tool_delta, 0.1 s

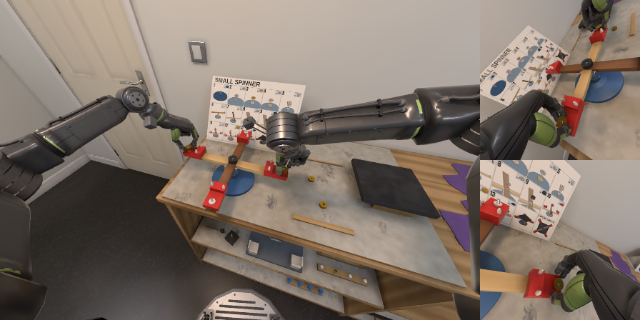R 142 378 361, -1 100 0, 66 0 75, 32, tips 15 23 125, 24 71 125, 6 70 125, -10 40 66, -22 39 60. L -195 379 470, 1 100 -1, -85 0 -52, 14, tips 21 -32 124, 24 -63 126, 6 -61 124, -10 -41 58, -21 -40 53. Base. Head 3 44. Camera 511, 0 69 72, 100 0 0

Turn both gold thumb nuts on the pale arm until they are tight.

R500500500500500500501t499500500i500500500m500501500l500500500 L501501500500500501486t491477491i498514495m500508497r500500499l500499498 B500500500
